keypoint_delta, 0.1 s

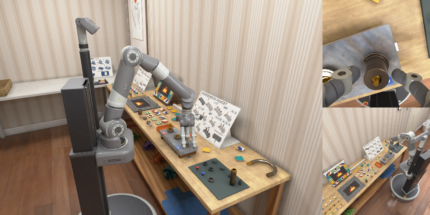R 144 711 1194, -1 100 -4, 7 -3 -100, 50, tips 0 -38 176, 30 123 159, 0 35 178, -30 122 160. Base. Camera 822, -1 39 92, 100 1 0

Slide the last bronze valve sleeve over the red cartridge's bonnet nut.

R500484500500500505500500496t500500500i500503497m500500500r500503497 B500500500
